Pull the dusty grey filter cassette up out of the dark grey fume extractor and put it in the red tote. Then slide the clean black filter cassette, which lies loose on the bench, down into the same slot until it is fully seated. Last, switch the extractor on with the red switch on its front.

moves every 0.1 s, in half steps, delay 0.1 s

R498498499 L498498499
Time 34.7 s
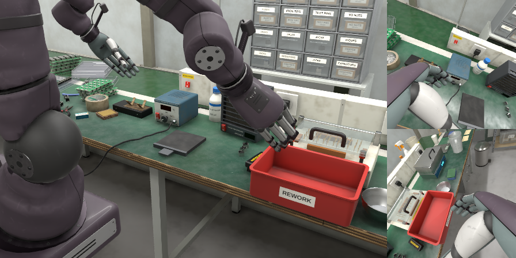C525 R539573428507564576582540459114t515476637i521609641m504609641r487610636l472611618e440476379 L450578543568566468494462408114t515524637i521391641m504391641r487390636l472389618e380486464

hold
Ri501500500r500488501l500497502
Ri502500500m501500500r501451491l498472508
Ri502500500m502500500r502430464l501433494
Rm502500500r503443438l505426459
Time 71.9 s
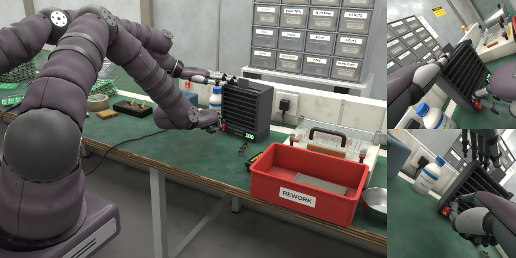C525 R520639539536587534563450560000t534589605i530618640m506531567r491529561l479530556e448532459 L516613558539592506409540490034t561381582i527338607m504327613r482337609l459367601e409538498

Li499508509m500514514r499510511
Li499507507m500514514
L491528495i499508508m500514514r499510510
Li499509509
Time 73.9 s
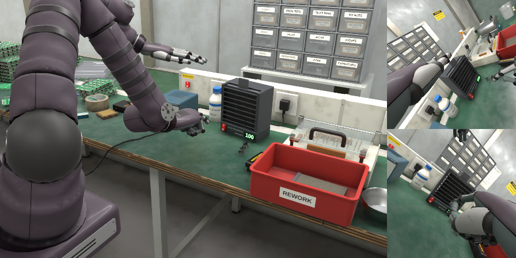C525 R504626507536587534563450560000t534589605i530618640m506531567r491529561l479530556e437509445 L483590546534594505407535489031t561381582i527341610m504330616r482339611l459367601e382505489

hold
hold
hold
hold
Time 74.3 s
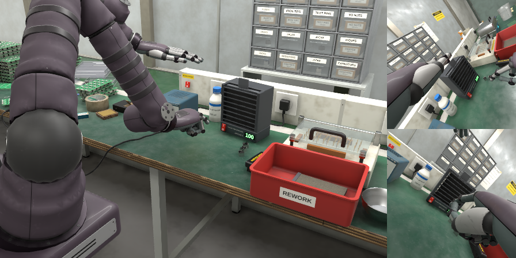C525 R504626507536587534563450560000t534589605i530618640m506531567r491529561l479530556e437509445 L481589544534594504407534489031t561381582i527341610m504330616r482339611l459367601e380503488

L499498497
hold
hold
hold
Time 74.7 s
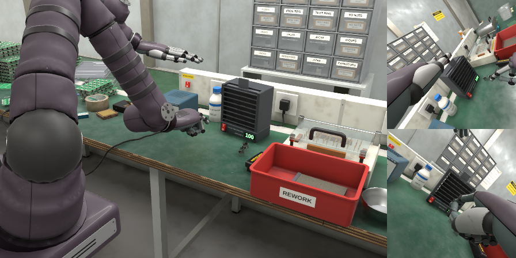C525 R504626507536587534563450560000t534589605i530618640m506531567r491529561l479530556e437509445 L481589544534594504407534489031t561381582i527341610m504330616r482339611l459367601e380502488

hold
hold
hold
hold
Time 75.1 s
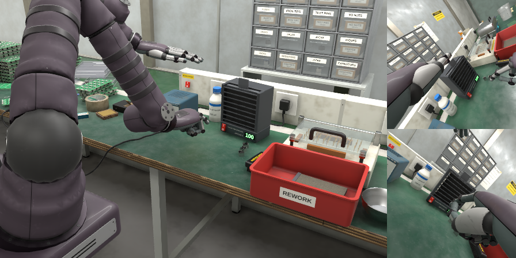C525 R504626507536587534563450560000t534589605i530618640m506531567r491529561l479530556e437509445 L481589544534594504407534489031t561381582i527341610m504330616r482339611l459367601e380502488

hold
hold
hold
hold
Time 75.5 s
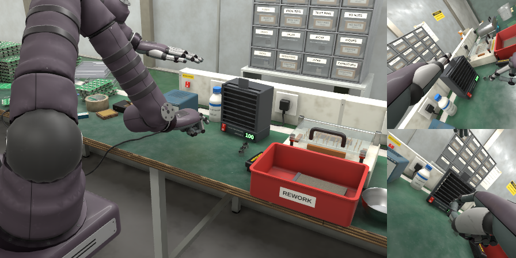C525 R504626507536587534563450560000t534589605i530618640m506531567r491529561l479530556e437509445 L481589544534594504407534489031t561381582i527341610m504330616r482339611l459367601e380502488

hold
hold
R501498498
hold
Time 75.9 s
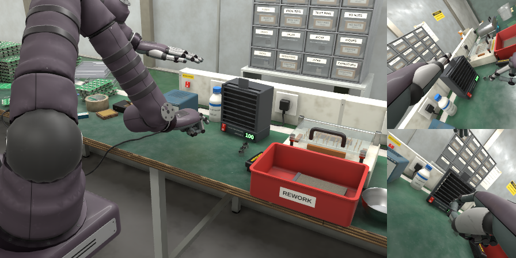C525 R504626507536587534563450560000t534589605i530618640m506531567r491529561l479530556e437509445 L481589544534594504407534489031t561381582i527341610m504330616r482339611l459367601e380502488

hold
hold
hold
hold
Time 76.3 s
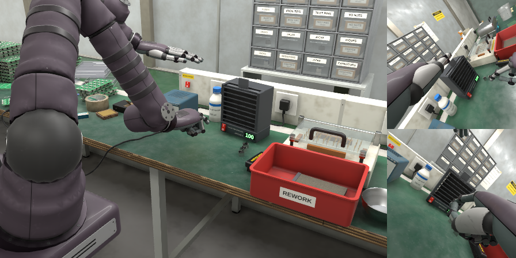C525 R505626507536587534563450560000t534589605i530618640m506531567r491529561l479530556e437509445 L481589544534594504407534489031t561381582i527341610m504330616r482339611l459367601e380502488

hold
hold
hold
hold
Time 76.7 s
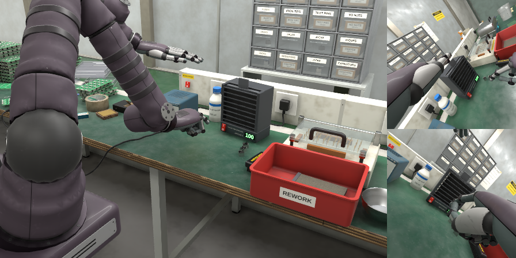C525 R505626507536587534563450560000t534589605i530618640m506531567r491529561l479530556e437509445 L481589544534594504407534489031t561381582i527341610m504330616r482339611l459367601e380502488

hold
hold
hold
hold
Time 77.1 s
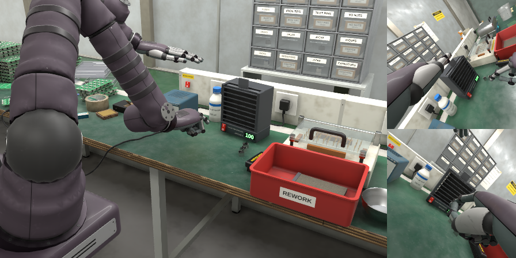C525 R505626507536587534563450560000t534589605i530618640m506531567r491529561l479530556e437509445 L481589544534594504407534489031t561381582i527341610m504330616r482339611l459367601e380502488

hold
hold
hold
hold
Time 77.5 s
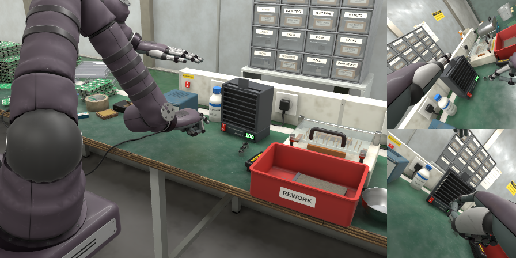C525 R505626507536587534563450560000t534589605i530618640m506531567r491529561l479530556e437509445 L481589544534594504407534489031t561381582i527341610m504330616r482339611l459367601e380502488

hold
hold
hold
hold
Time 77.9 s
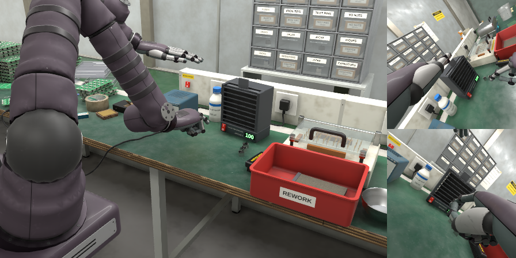C525 R505626507536587534563450560000t534589605i530618640m506531567r491529561l479530556e437509445 L481589544534594504407534489031t561381582i527341610m504330616r482339611l459367601e380502488

hold
hold
hold
hold
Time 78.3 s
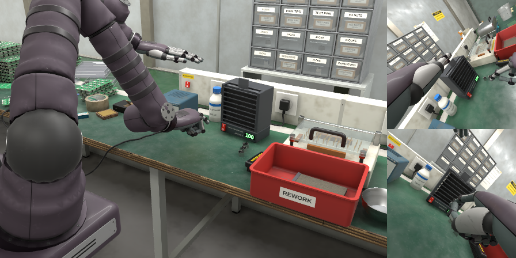C525 R505626507536587534563450560000t534589605i530618640m506531567r491529561l479530556e437509445 L481589544534594504407534489031t561381582i527341610m504330616r482339611l459367601e380502488

hold
hold
hold
hold
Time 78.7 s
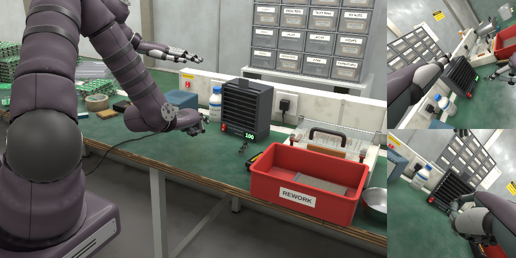C525 R505626507536587534563450560000t534589605i530618640m506531567r491529561l479530556e437509445 L481589544534594504407534489031t561381582i527341610m504330616r482339611l459367601e380502488

hold
hold
hold
hold
